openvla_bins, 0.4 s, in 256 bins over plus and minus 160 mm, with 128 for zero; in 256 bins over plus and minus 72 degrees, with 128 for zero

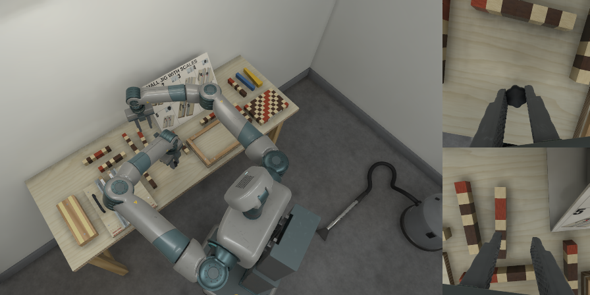R -396 -105 1573, -3 47 88, 91 -35 22, 44. L -239 84 1547, -3 47 88, 52 -75 41, 27. Base. Camera 1472, 2 -47 -88

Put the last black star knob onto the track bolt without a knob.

128 128 128 128 128 128 87 66 149 90 129 111 96 40 128 128 128
